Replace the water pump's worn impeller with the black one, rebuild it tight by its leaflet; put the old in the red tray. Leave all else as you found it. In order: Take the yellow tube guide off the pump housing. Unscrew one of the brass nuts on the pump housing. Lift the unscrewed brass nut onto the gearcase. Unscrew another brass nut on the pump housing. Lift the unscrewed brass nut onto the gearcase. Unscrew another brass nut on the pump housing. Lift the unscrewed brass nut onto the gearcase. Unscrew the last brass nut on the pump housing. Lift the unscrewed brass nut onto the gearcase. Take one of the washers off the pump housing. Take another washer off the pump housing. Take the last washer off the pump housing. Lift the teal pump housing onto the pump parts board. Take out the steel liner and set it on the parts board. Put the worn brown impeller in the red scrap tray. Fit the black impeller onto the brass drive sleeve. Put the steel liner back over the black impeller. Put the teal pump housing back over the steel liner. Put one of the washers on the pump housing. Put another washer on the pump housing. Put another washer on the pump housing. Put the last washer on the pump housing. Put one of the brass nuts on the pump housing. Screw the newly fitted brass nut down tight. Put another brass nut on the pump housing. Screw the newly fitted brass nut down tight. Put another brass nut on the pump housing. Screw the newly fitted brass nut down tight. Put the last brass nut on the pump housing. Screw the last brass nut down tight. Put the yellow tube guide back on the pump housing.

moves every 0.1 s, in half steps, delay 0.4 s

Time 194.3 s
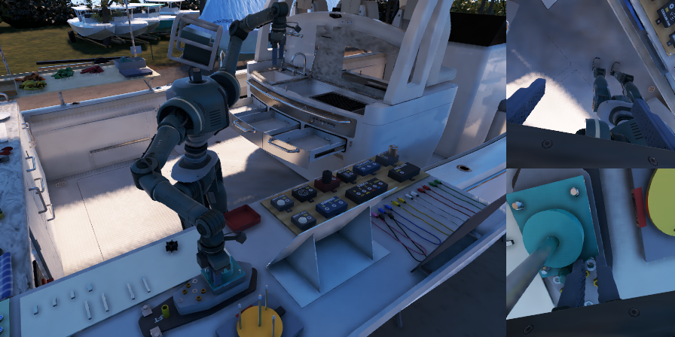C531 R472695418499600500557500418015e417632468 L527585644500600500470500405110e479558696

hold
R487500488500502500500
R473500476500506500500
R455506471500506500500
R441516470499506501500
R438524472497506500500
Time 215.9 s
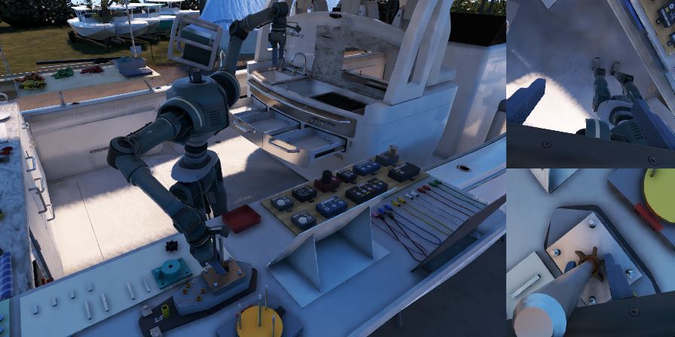C531 R476696430539592506515500401034e400616471 L527585644500600500470500405110e479558696

R499432501
R501414501e481488509
R500402500e481492509
R500398503500498500500
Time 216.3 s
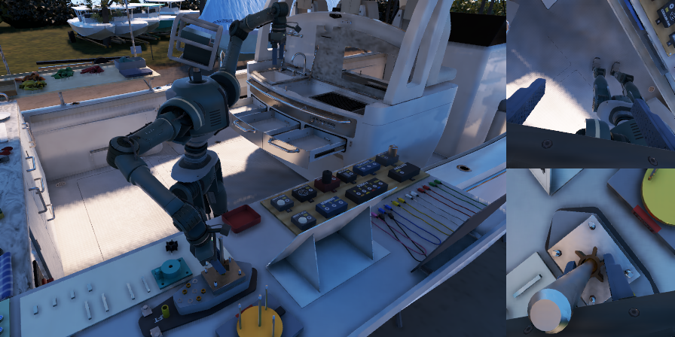C531 R476691430539592506514500401034e399614472 L527585644500600500470500405110e479558696

R500400506
R502410517500496500500
R510448550500490500500
R518490586501484499500
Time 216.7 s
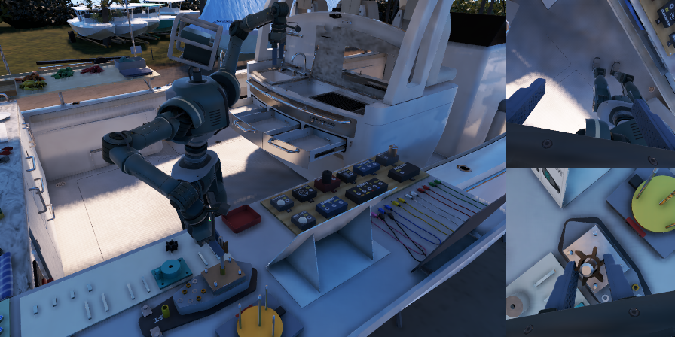C531 R476670431539592506515500401034e395612473 L527585644500600500470500405110e479558696

R520518600501480499500
R517534597500480500500
R516546593501480501500
R515550591503480500500e494504503
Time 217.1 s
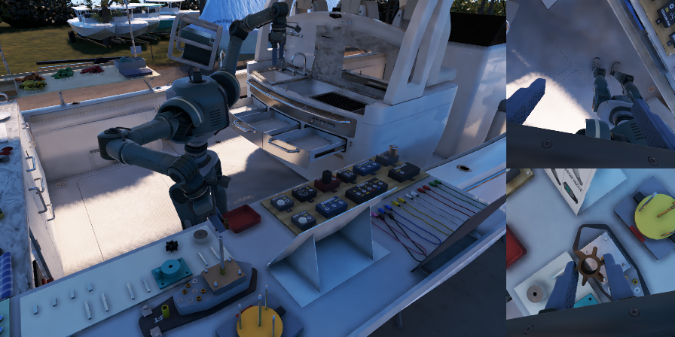C531 R478658441539592508522500402034e392609475 L527585644500600500470500405110e479558696

R513554590501480499500
R512554589500480500500
R510554590500480500500
R509552591500480500500
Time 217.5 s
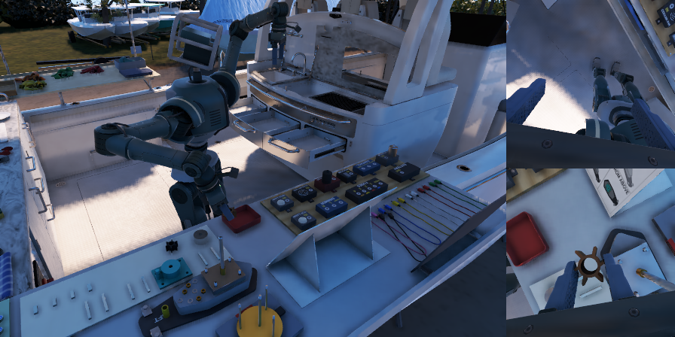C531 R481667463537592515537500407034e390608477 L527585644500600500470500405110e479558696

R507548592500482500500
R509544594500482500500
R510542595501480501500
R510542593501480501500
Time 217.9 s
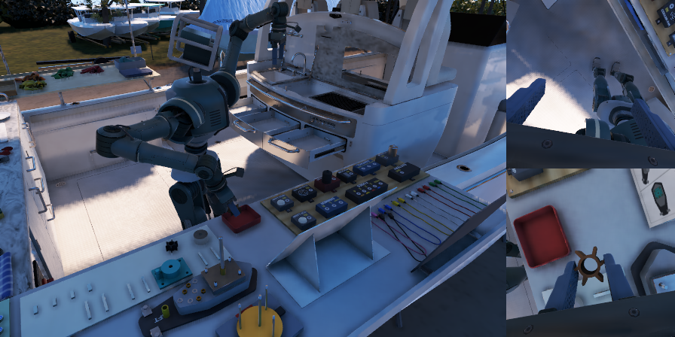C531 R483679483535592520550500414034e392609476 L527585644500600500470500405110e479558696

R509546586500480500500
R509548573501482499500
R505548541501490499500
R501544513500496500500
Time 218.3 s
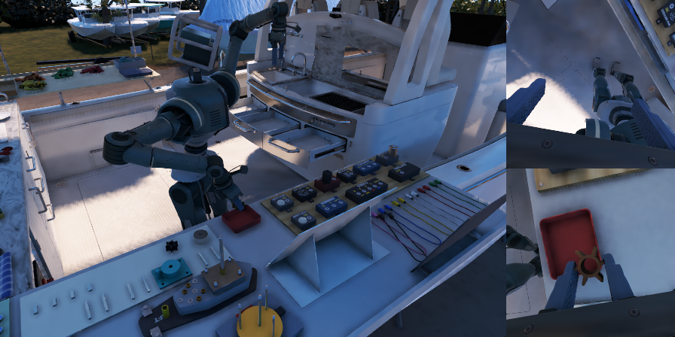C531 R485689504531592525563501422034e399614472 L527585644500600500470500405110e479558696

R499526501
hold
hold
R500500500
